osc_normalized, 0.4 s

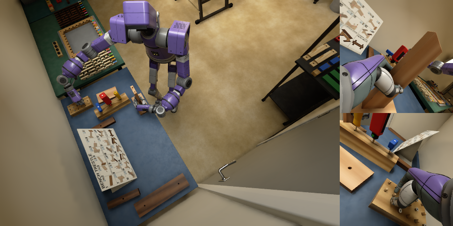R 480 -501 862, 0 0 -100, 71 71 0, 7, tips 15 31 124, 15 62 126, 6 43 74, -10 40 66. L 376 -69 915, -69 -70 -16, -69 71 -12, 13, tips 15 -24 124, 21 -52 126, 4 -51 125, -12 -49 119. Base. Camera 864 396 2111, -34 -15 -93, -25 97 -6

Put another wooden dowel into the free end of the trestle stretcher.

[0.000, 0.000, 0.000, 0.000, 0.000, 0.000, 0.99, 0.000, 0.034, -0.001, 0.005, -0.044, -0.002, 0.000, 0.000, 0.000, 0.000, 0.000, 0.000, 0.000, 0.000, 0.000, 0.000, 0.000, 0.000, 1.00, 0.000, 0.000, 0.000, 0.000, 0.000, 0.000, 0.000, 0.000, 0.000, 0.000, 0.000, 0.000, 0.000, 0.000, 0.000]
